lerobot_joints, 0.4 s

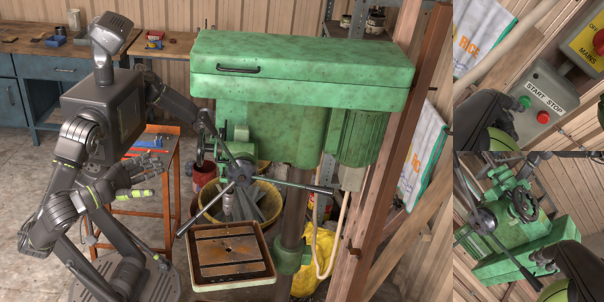R joints -11 45 62 116 -47 73 36, 352 -410 1240, 94 20 27, -17 98 -12, 96, tips 15 -12 123, 21 106 124, 4 106 125, -13 107 122, -28 104 102. L joints 50 15 -16 61 37 -34 71, 772 187 1041, 58 -77 -27, -78 -62 9, 72, tips 15 12 123, 15 -105 124, 6 -43 74, -10 -40 66, -21 -39 59. Torso joints 446. Base. Camera 683 -1186 1864, -17 83 -54, 97 22 4
{"right_j1.pos": -10.6, "right_j2.pos": 45.3, "right_j3.pos": 62.4, "right_j4.pos": 115.9, "right_j5.pos": -47.2, "right_j6.pos": 73.0, "right_j7.pos": 36.2, "right_grip.pos": 100, "right_thumb_x.pos": 15.0, "right_thumb_y.pos": -12.1, "right_thumb_z.pos": 123.1, "right_index_x.pos": 21.1, "right_index_y.pos": 105.7, "right_index_z.pos": 124.2, "right_middle_x.pos": 3.9, "right_middle_y.pos": 106.3, "right_middle_z.pos": 125.3, "right_ring_x.pos": -12.5, "right_ring_y.pos": 106.7, "right_ring_z.pos": 121.6, "right_little_x.pos": -28.2, "right_little_y.pos": 104.4, "right_little_z.pos": 102.2, "left_j1.pos": 49.9, "left_j2.pos": 15.1, "left_j3.pos": -15.6, "left_j4.pos": 60.5, "left_j5.pos": 37.1, "left_j6.pos": -33.9, "left_j7.pos": 70.5, "left_grip.pos": 75, "left_thumb_x.pos": 15.1, "left_thumb_y.pos": 12.3, "left_thumb_z.pos": 123.0, "left_index_x.pos": 15.0, "left_index_y.pos": -105.4, "left_index_z.pos": 123.6, "left_middle_x.pos": 5.9, "left_middle_y.pos": -43.4, "left_middle_z.pos": 74.3, "left_ring_x.pos": -10.2, "left_ring_y.pos": -39.7, "left_ring_z.pos": 66.1, "left_little_x.pos": -21.3, "left_little_y.pos": -39.3, "left_little_z.pos": 59.3, "t1.pos": 446.3, "forward.pos": 0.0, "left.pos": 0.0, "turn_left.pos": 0.0}

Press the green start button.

{"right_j1.pos": -10.6, "right_j2.pos": 45.4, "right_j3.pos": 62.1, "right_j4.pos": 115.7, "right_j5.pos": -47.3, "right_j6.pos": 72.9, "right_j7.pos": 36.1, "right_grip.pos": 100, "right_thumb_x.pos": 14.9, "right_thumb_y.pos": -12.0, "right_thumb_z.pos": 123.1, "right_index_x.pos": 21.1, "right_index_y.pos": 105.6, "right_index_z.pos": 124.2, "right_middle_x.pos": 3.9, "right_middle_y.pos": 106.3, "right_middle_z.pos": 125.3, "right_ring_x.pos": -12.6, "right_ring_y.pos": 106.7, "right_ring_z.pos": 121.6, "right_little_x.pos": -28.2, "right_little_y.pos": 104.3, "right_little_z.pos": 102.2, "left_j1.pos": 54.4, "left_j2.pos": 14.0, "left_j3.pos": -16.7, "left_j4.pos": 51.9, "left_j5.pos": 41.1, "left_j6.pos": -30.7, "left_j7.pos": 65.7, "left_grip.pos": 74, "left_thumb_x.pos": 15.0, "left_thumb_y.pos": 12.0, "left_thumb_z.pos": 123.1, "left_index_x.pos": 14.8, "left_index_y.pos": -105.7, "left_index_z.pos": 124.2, "left_middle_x.pos": 6.0, "left_middle_y.pos": -44.0, "left_middle_z.pos": 74.4, "left_ring_x.pos": -10.3, "left_ring_y.pos": -39.7, "left_ring_z.pos": 66.5, "left_little_x.pos": -20.9, "left_little_y.pos": -39.4, "left_little_z.pos": 59.3, "t1.pos": 446.3, "forward.pos": -0.1, "left.pos": -0.1, "turn_left.pos": 0.0}
